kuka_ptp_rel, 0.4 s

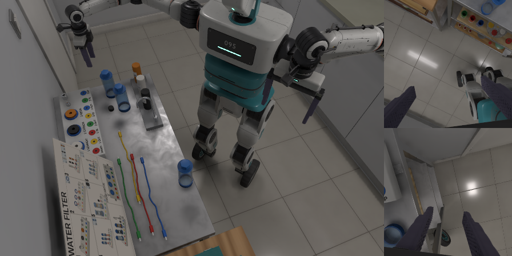R joints 103 97 -103 76 89 -89 37, 306 -676 947, 0 0 -100, -85 -53 0, 58. L joints -7 129 39 109 137 -99 39, 325 296 1228, 0 0 -100, 0 -100 0, 128. Torso joints 395. Base. Camera 989 378 1962, -49 -32 -81, -55 84 0

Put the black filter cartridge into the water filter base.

R: PTP_REL {A1 3.44, A2 3.24, A3 11.32, A4 11.53, A5 -4.67, A6 -12.48, A7 8.75}
